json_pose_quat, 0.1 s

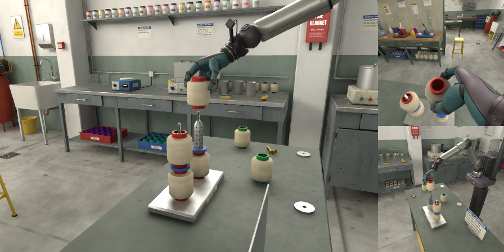R 723 127 346, 8 62 -78, 99 -11 1, 65, tips 15 6 125, 24 86 126, 6 87 125, -10 42 56, -22 41 51. Base. Camera 399 922 456, 40 -88 -28, -91 -41 -1
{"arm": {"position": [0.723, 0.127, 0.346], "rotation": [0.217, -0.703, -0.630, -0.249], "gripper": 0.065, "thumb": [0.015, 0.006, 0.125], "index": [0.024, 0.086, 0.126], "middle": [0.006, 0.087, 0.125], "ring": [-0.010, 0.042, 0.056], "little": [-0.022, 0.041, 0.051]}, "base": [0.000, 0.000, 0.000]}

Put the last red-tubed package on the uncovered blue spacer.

{"arm": {"position": [0.723, 0.127, 0.336], "gripper": 0.050, "thumb": [0.016, 0.028, 0.123], "index": [0.023, 0.074, 0.125], "middle": [0.006, 0.076, 0.124], "ring": [-0.010, 0.042, 0.057], "little": [-0.021, 0.041, 0.051]}}
